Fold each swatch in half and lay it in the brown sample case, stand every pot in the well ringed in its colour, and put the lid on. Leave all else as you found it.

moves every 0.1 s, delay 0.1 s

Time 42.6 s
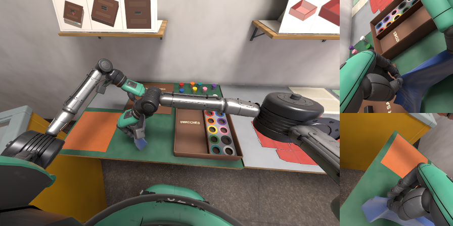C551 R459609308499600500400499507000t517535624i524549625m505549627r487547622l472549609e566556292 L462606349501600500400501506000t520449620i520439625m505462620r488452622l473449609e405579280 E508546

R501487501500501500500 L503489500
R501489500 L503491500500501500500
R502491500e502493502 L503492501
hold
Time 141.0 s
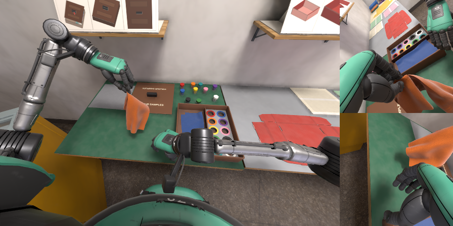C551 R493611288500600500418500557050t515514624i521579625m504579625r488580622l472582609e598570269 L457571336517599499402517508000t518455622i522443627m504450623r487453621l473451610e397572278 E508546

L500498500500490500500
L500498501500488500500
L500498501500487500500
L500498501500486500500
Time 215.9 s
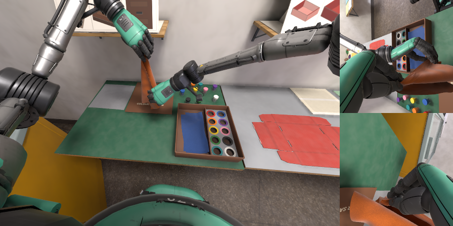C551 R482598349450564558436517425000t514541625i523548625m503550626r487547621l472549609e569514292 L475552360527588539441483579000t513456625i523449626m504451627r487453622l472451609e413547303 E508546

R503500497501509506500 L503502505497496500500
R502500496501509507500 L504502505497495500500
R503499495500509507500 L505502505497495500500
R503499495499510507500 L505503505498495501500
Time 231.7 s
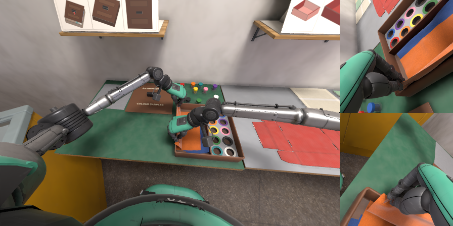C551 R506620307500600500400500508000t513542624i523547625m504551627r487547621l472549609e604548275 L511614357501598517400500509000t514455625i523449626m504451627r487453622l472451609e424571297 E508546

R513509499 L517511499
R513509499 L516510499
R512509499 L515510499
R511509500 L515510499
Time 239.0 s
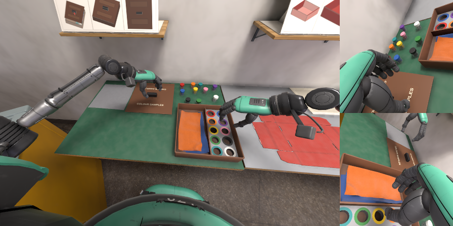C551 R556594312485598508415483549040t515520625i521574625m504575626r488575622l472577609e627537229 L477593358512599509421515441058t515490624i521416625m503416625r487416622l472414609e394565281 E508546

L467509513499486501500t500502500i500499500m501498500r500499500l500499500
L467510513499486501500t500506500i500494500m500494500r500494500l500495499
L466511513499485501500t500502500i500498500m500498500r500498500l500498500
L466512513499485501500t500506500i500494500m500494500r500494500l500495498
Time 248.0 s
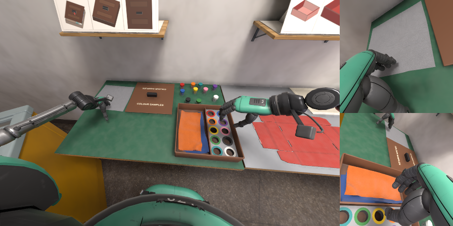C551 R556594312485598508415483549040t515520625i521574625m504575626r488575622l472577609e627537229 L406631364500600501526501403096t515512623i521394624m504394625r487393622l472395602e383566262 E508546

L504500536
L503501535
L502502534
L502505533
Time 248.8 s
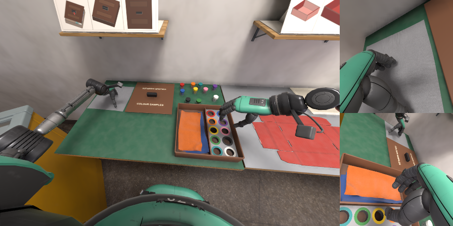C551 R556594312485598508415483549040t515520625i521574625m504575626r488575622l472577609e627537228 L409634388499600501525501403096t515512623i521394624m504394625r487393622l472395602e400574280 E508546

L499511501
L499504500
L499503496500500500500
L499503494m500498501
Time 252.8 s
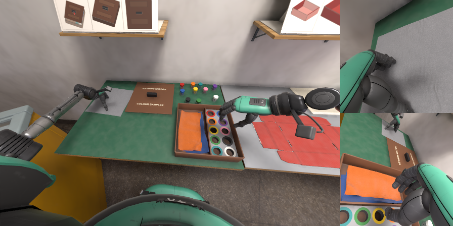C551 R556594312485598508415483549040t515520625i521574625m504575626r488575622l472577609e627537229 L393638382500600501530501405096t516509624i521394624m504393625r487393622l472395602e394572275 E508546

L498503477t498505498
L498502476
L498501475m500504500
L498501474t500499500m500505501e483485482
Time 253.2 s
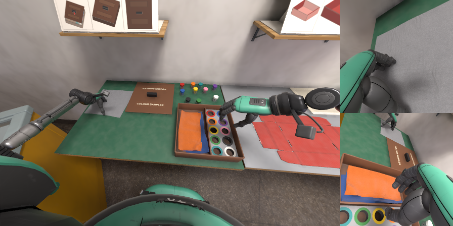C551 R556594312485598508415483549040t515520625i521574625m504575626r488575622l472577609e627537229 L392638374500600502529502404096t514514622i521394624m504391625r487393622l472395602e388570267 E508546

L498501473t501498501
L498501473t501498501m499504501
L498500473m499505501
L499500472
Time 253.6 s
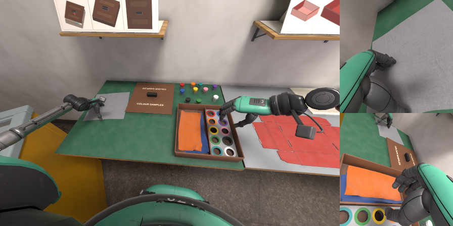C551 R556594312485598508415483549040t515520625i521574625m504575626r488575622l472577609e627537229 L391639363499600502529502404096t515513622i521394624m504392625r487393622l472395602e381564259 E508546

L499500472
L498500472m500504501
L498500472
L499500473499501500500
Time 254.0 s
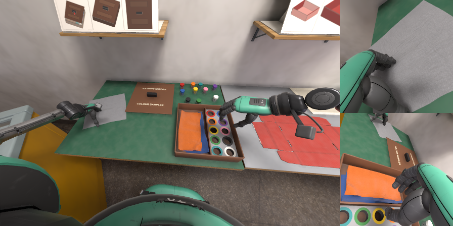C551 R556594312485598508415483549040t515520625i521574625m504575626r488575622l472577609e627537229 L390639352499600501530502405096t515513623i521394624m504394625r487393622l472395602e376554254 E508546

L499501473
L499501474m500502500
L499501474499500499500
L498500474
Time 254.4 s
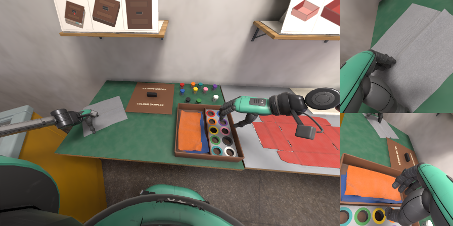C551 R556594312485598508415483549040t515520625i521574625m504575626r488575622l472577609e627537229 L389639341499600502529502404096t515513623i521394624m504394625r487393622l472395602e373539254 E508546

L498500474
L498500476
L498500477499500499500
L497500479
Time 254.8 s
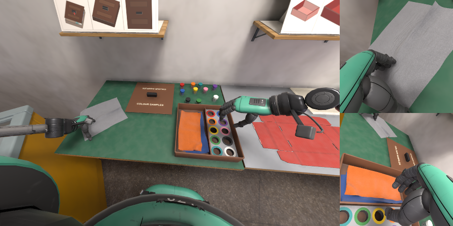C551 R556594312485598508415483549040t515520625i521574625m504575626r488575622l472577609e627537229 L389639331499600502529502404096t515513623i521394624m504394625r487393622l472395602e374527256 E508546

L498500480
L498501482499500500500
L498501483
L498501485m499502501
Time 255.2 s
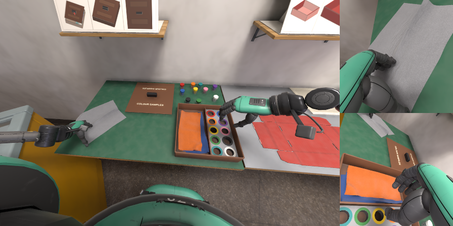C551 R556594312485598508415483549040t515520625i521574625m504575626r488575622l472577609e627537229 L388639323500600501529501404096t515513623i521394624m504394625r487393622l472395602e374521255 E508546

L499500487
L499500492
hold
Lm500504501
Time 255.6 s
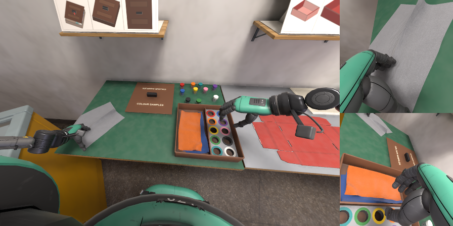C551 R556594312485598508415483549040t515520625i521574625m504575626r488575622l472577609e627537229 L387638318500600501529501404096t515513623i521394624m504393625r487393622l472395602e375519254 E508546

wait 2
L499497500499503500500
L499494501499506500500
L499490502499508500500m500502500
L499489502499509500500t500497501i500502501r500503500l500502501
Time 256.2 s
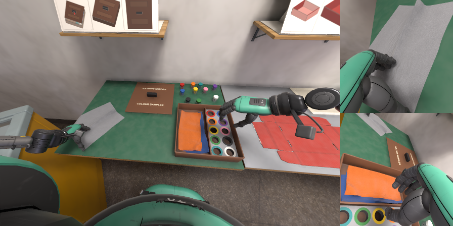C551 R556594312485598508415483549040t515520625i521574625m504575626r488575622l472577609e627537229 L387637318499600501525501403096t515513623i521394624m504396626r487393622l472395602e375517253 E508546

L499491503499510500500
L498493504500511500500t500496501i500502501m500501499
L497496504500513500500t500495502i500502501m500499500r500503500l500502501
L497497505499514500500t500491502i500505501m501500500r500504500l500503502
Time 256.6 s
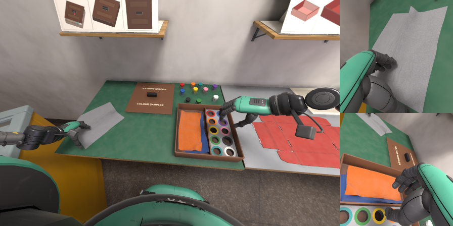C551 R556594312485598508415483549040t515520625i521574625m504575626r488575622l472577609e627537229 L387634320499600500511500401096t515510624i521396625m504397626r487396622l472397603e376514253 E508546

L496498506498514500500t500497500m500503500l500501501
L496498507499514500500t500497501i500499500m500501500r500503500l500503501
L496498508499515500500t500503499i500500499r500501500l500501500
L496499508499516500500t500499500i500504500m500504500r500504500l500501501
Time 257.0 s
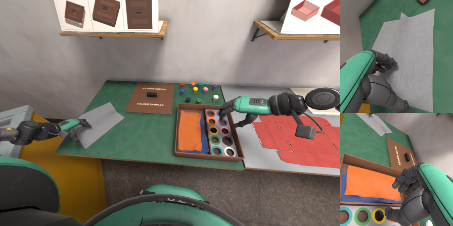C551 R556594312485598508415483549040t515520625i521574625m504575626r488575622l472577609e627537229 L385633322499600499491499400090t515504625i521400626m504399626r487400622l472400605e375515251 E508546

L495498509499516500500m500504500r500504500l500501501
L496499509499516500500i500505500m500506500r500504500l500505503
L496498510499516500500t500499499i500504500m500504500r500504500l500502501
L496499509499515500500t500498500i500504500m500504500r500504500l500503501e497516499
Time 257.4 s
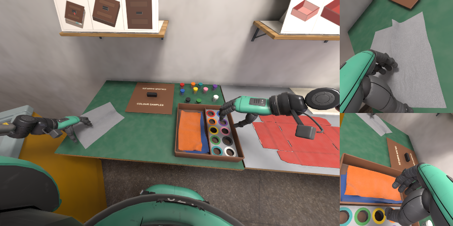C551 R556594312485598508415483549040t515520625i521574625m504575626r488575622l472577609e627537229 L384632326498600498469497405085t515503625i521404626m504402626r487404622l472402606e374519251 E508546

L496499509499515500500t500497500i500504500m500504500r500504500l500503501
L497499508499515500500t500497500i500504500m500504500r500504500
L498499507499514500500i500504500m500505500r500504500l500504502
L499499507499513500500t500498500i500503500m500505500r500504500l500504502
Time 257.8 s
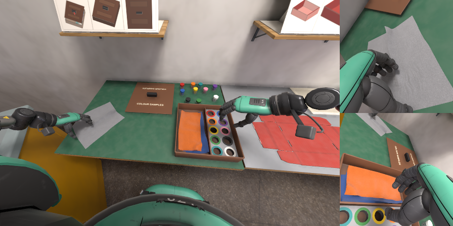C551 R556594312485598508415483549040t515520625i521574625m504575626r488575622l472577609e627537229 L382632329497600497448496414076t515500625i521410626m504408626r487409622l472406607e373526251 E508546

L499500506499513500500t500497500m500504500r500502500
L499501506499512500500
L500504505499511500500t500497500
L500508504500510500500t500497500
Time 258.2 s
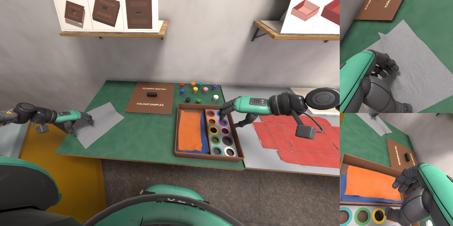C551 R556594312485598508415483549040t515520625i521574625m504575626r488575622l472577609e627537229 L382632332497600496433495425069t515497625i521413626m504413626r487412622l472410609e373532252 E508546

L500512503500509500500
L500513502500507500500t500499500i500501500m500501500
L500509501500504500500t500493500i500504500m500503499r500506500l500504500
Lt500501500i500499500m500500499r500501500l501501500
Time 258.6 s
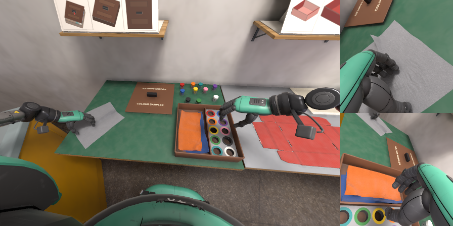C551 R556594312485598508415483549040t515520625i521574625m504575626r488575622l472577609e627537229 L382636334496600496424495435066t515494625i521413626m504413626r487412622l472410609e373539254 E508546

Lt500494500i500503500m500502500r500505500l500505500
Lt500502500i500498500m500498501r500497500l500498500
hold
Lm500499500l500496499
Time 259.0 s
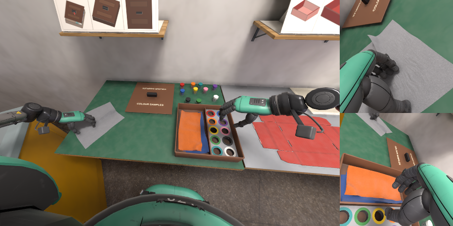C551 R556594312485598508415483549040t515520625i521574625m504575626r488575622l472577609e627537229 L382637334496600497424495436061t515490625i521415626m504414625r488416622l472414610e374541254 E508546

hold
hold
Ll499497499
L500501500l499496499
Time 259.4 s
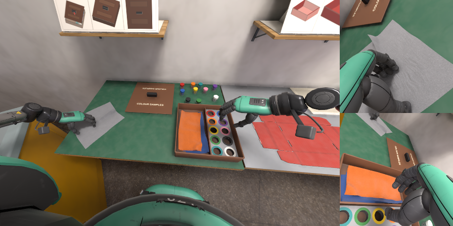C551 R556594312485598508415483549040t515520625i521574625m504575626r488575622l472577609e627537229 L382637334496600497424495436065t515493625i521413626m504414625r487413622l473414610e374540254 E508546

L500502500
L500503500
Lm500499500l501500500
Ll500501500
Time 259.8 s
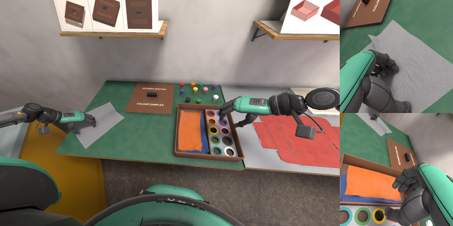C551 R556594312485598508415483549040t515520625i521574625m504575626r488575622l472577609e627537229 L382637334496600497424495436064t515493625i521414626m504414625r487413622l472410609e373541255 E508546

hold
Lm500498500l500499500
Ll499496499
L502503497499501501500
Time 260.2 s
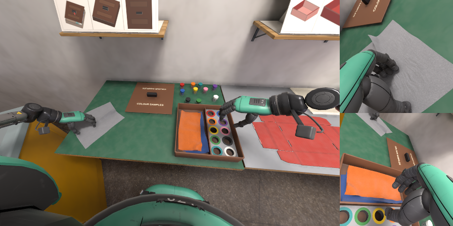C551 R556594312485598508415483549040t515520625i521574625m504575626r488575622l472577609e627537229 L382637334497600497424496436064t515493625i521414626m504414625r487413622l473413610e374541255 E508546

L505503493499502501500m499498501l500499500
L509503489499504500500
L511503486499505500500i502499500
L514503484499506500500
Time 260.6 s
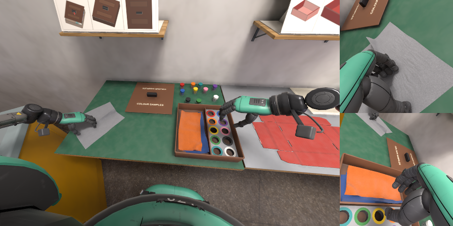C551 R556594312485598508415483549040t515520625i521574625m504575626r488575622l472577609e627537229 L384637332496600498422496438065t515493625i520413626m502413625r487413622l473411609e373539254 E508546

L515503483499506500500i502499499m502499500
L516503482499507500500
L518503482499507500500
L519502482499507500500m502498501
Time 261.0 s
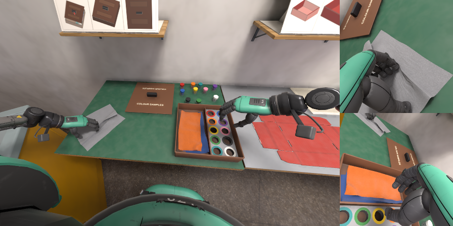C551 R556594312485598508415483549040t515520625i521574625m504575626r488575622l472577609e627537229 L389638326496600498417495444065t515493625i522413625m503414625r487413622l473411609e373535253 E508546

L521502482499508500500m502498501
L522502484498508500500i499500501
L523502486498508500500i499501501m502497502
L522502489499508500500
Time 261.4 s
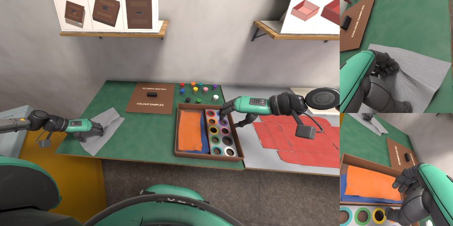C551 R556594312485598508415483549040t515520625i521574625m504575626r488575622l472577609e627537229 L397638320495600498412495452064t515493625i521413625m504415625r487413622l473411609e373531252 E508546

L522503491499508500500m502496501
L522503494499508500500m501494501
L521503495499507500500i500498500
L519504497499506500500m500492501
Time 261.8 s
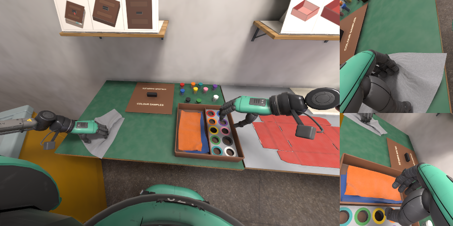C551 R556594312485598508415483549040t515520625i521574625m504575626r488575622l472577609e627537229 L406637318495600499408495461062t515493625i521416625m505416625r487413622l473411609e373530252 E508546

L516504498498505500500i501496500
L512503498498504500500i501495500m500491501
L507503498i501494500
Li501494500m500490501
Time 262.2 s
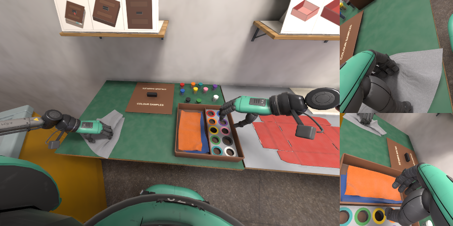C551 R556594312485598508415483549040t515520625i521574625m504575626r488575622l472577609e628537229 L410637318495600499406495466063t515493625i521415625m505416625r487413622l473411609e373532253 E508546

Lm500490501
Lm500489501
Li501495499m500490500
L501498499500499500500m499490500
L501489499500497500500i501496500
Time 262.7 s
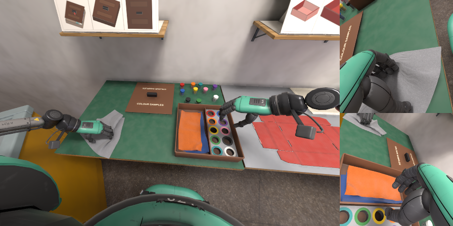C551 R556594312485598508415483549040t515520625i521574625m504575626r488575622l472577609e628537229 L411637317496600499406496466068t515493625i521411625m504410625r487413622l473411609e373532253 E508546

L498484500500495500500i500500501m499495500
L496486501500493499500t500502499i500502500m500501500l500499500
L492492501501491499500t500498499i499505500m500506500r500502500l500502500
L490496502501490499500t500497500i499505500m500511500
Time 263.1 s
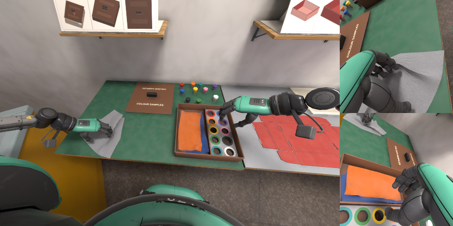C551 R556594312485598508415483549040t515520625i521574625m504575626r488575622l472577609e627537229 L410632317497600499409496459070t515494624i522411625m504406625r487413622l473411609e373527252 E508546

L486498504501489499500t500499500i500501500m500506500r500502500l500502500
L483498505500489499500t500494500i500504500m500499500r500503500l499500499
L479498507500488500500t500498500i500503500m500502500l499496499
L476499508501488500500t500495500i500505500m500505500r500505500l499498498
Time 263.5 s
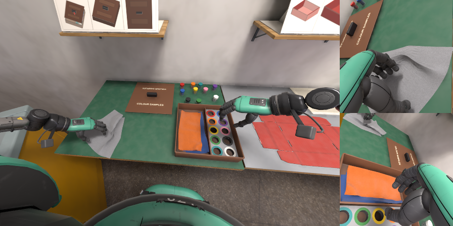C551 R556594312485598508415483549040t515520625i521574625m504575626r488575622l472577609e627537229 L404631319498600499416498445061t515489624i521416625m504412625r488416622l473418611e373524251 E508546

L474500509501488499500t500496500i500505500m500505500r500505500l499502498
L472499510501489499500i500505500m500505500l499505499
L472499510501489499500t499496500i500505500m500505500r500504500
L472499510501490500500t499496500i500504500m500505500r500503500l500503500
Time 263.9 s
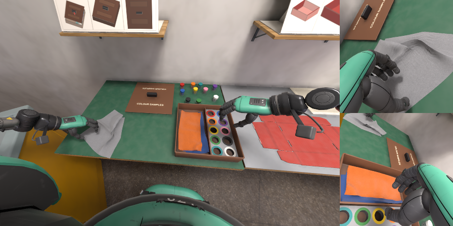C551 R556594312485598508415483549040t515520625i521574625m504575626r488575622l472577609e627537229 L391631324500600500428500431049t515485624i521422625m504419625r488422622l472420609e373524250 E508546

L475500509500492500500m500505500
L477499508500493500500t500496500i500502500m500501500
L484500506500495500500t501490498i500506499m500503499
L492500503t501500500i501500500m500501500
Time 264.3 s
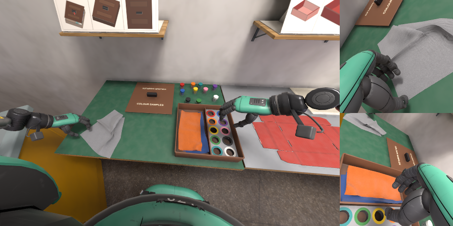C551 R556594312485598508415483549040t515520625i521574625m504575626r488575622l472577609e627537229 L383631327500600500435500424042t515481624i521425625m504423625r488424622l472422609e373525250 E508546

Lt500503500i500498500
hold
hold
L502501499
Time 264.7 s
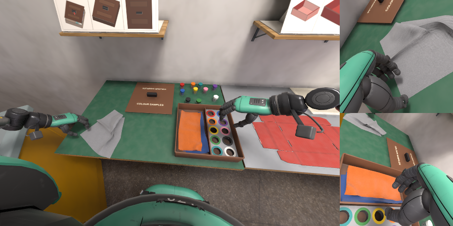C551 R556594312485598508415483549040t515520625i521574625m504575626r488575622l472577609e627537229 L382631327500600500436500423042t515481624i521425625m504424625r488424622l472422609e373526250 E508546

L505504499501499500500
L507507498501497500500
L507509498500497500500
L505510498500497500500
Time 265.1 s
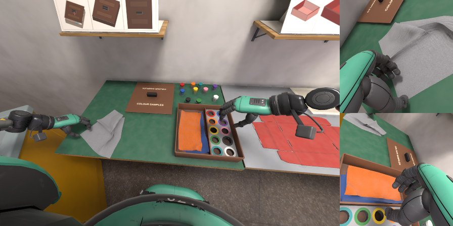C551 R556594312485598508415483549040t515520625i521574625m504575626r488575622l472577609e627537229 L384634326500600500438500421042t515482624i521425625m504424625r488424622l472422609e373527250 E508546

L504511499
L502511500501498500500
L500510500
L499507500500500500500
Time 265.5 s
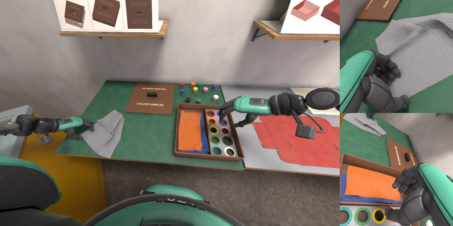C551 R556594312485598508415483549040t515520625i521574625m504575626r488575622l472577609e627537229 L385638326500600501440501420042t515482624i521425625m504424625r488424622l472422609e373529251 E508546

hold
hold
Lr500501500
Lt500496500i500504500m500504500r500505500l500505500
L499503499r500505500
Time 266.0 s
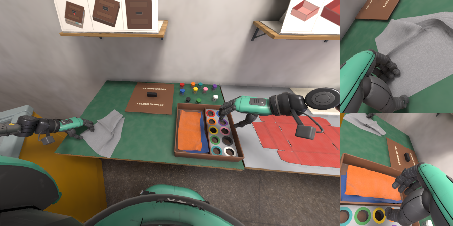C551 R556594312485598508415483549040t515520625i521574625m504575626r488575622l472577609e627537229 L385638327501600501440501420042t515482624i521425625m504425625r488424622l472422609e372530251 E508546

Lt500496500m500504500r500506500l500505500
Lt500497500i500504500m500505500r500506500l500505500
Lt500497500r500506500l500505500
Lt500497500i500504500m500505500r500506500l500505500
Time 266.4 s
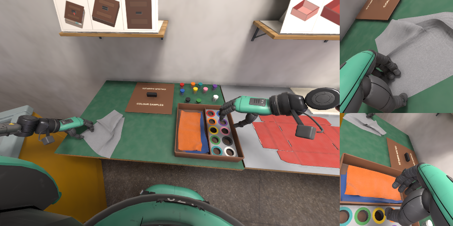C551 R556594312485598508415483549040t515520625i521574625m504575626r488575622l472577609e627537229 L385638327501600501440501420035t515478624i521427625m504427625r488431622l472428609e372530251 E508546

Lt500497500i500505500m500505500r500506500l500505500
Lt500496500m500505500r500506500l500505500
Li500506500m500500499r500506500l500505500
Lt500496500i500507499m500499499r500506500l500505500
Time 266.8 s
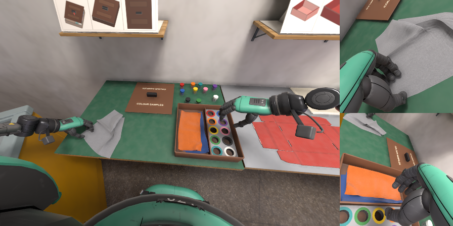C551 R556594312485598508415483549040t515520625i521574625m504575626r488575622l472577609e627537229 L385638327501600502440502420030t515474624i521428626m504430626r488439622l472435609e372530251 E508546

Lt500496500i500502499m500499500r500506500l500505500
Lt500496500r500506500l500505500
Lt500496500m500499500r500506500l500505500
Lt499496500i499500500r500506499l500506500
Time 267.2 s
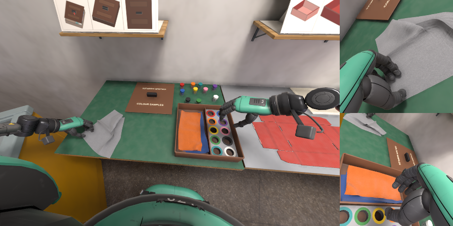C551 R556594312485598508415483549040t515520625i521574625m504575626r488575622l472577609e627537229 L385638327501600501440502420026t515469624i521427625m504429625r488446622l472441609e372530251 E508546

Lt499496500r500505499l500506500
Lt500495500l500506500
Lt500495500i500501500l501505500
Lt500494500i500501500
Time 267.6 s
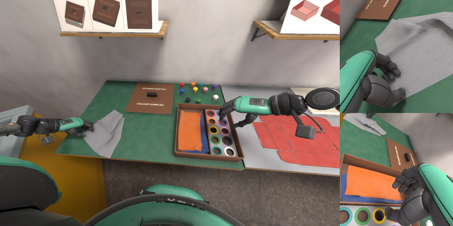C551 R556594312485598508415483549040t515520625i521574625m504575626r488575622l472577609e627537229 L385638327501600501440501420025t515467625i521426626m504428625r487452621l472448609e372530251 E508546

Lt500493500
Lt500492499
Lt500491499
Lt499490499
